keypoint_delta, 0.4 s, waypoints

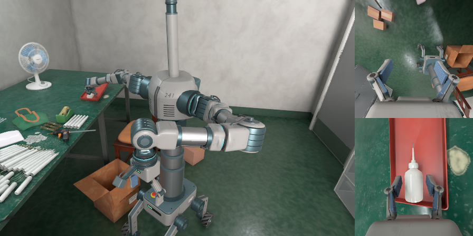R -696 730 1751, -25 67 70, 93 36 0, 58. L -72 527 485, 0 100 0, -78 0 62, 96. Base. Camera 777, 2 47 88, 100 -4 0

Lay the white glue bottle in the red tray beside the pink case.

R507483495499501501499501501 L500500500500500500500500500 B500500500
